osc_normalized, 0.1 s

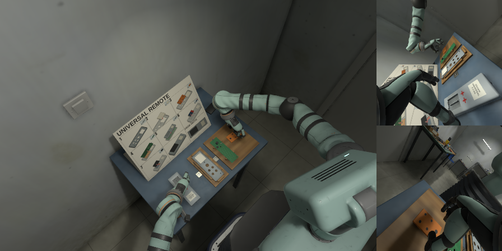R 460 -258 45, 0 0 -100, -100 4 0, 32, tips 13 8 92, 13 70 92, 5 36 62. L 433 111 81, 29 -10 -95, -31 93 -19, 81, tips 13 10 103, 18 -89 104, 3 -89 105. Base. Camera 165 281 1126, 39 -32 -86, -68 -73 -3

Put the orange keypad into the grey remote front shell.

[-0.001, 0.001, -0.054, 0.000, 0.000, 0.000, 0.21, 0.000, 0.000, 0.000, 0.000, 0.000, 0.000, 0.000, 0.000, 0.000, 0.000, 0.000, 0.000, 0.000, 0.000, 0.000, -1.00, 0.000, 0.000, 0.000, 0.000, 0.000, 0.000, 0.000, 0.000, 0.000, 0.000, 0.000, 0.000]
